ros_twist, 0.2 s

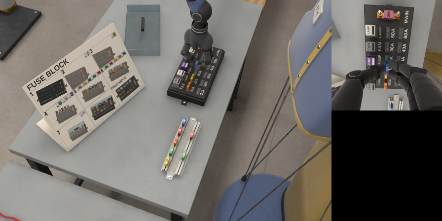R 443 -321 109, 0 0 -100, -96 28 0, 5, tips 0 -14 177, 15 13 179, -15 14 178. Base. Camera 462 737 1251, 6 -58 -81, -99 -10 0

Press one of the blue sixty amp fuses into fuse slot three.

twist: {linear: {x: -0.006, y: -0.023, z: -0.064}, angular: {x: 0.00, y: 0.00, z: 0.00}}
gripper: {position: 0.000}
thumb: {thumb_x: 0.000, thumb_y: 0.000, thumb_z: 0.000}
index: {index_x: 0.000, index_y: 0.000, index_z: 0.000}
middle: {middle_x: 0.000, middle_y: 0.000, middle_z: 0.000}
cmd_vel: {linear: {x: 0.000, y: 0.000}, angular: {z: 0.00}}
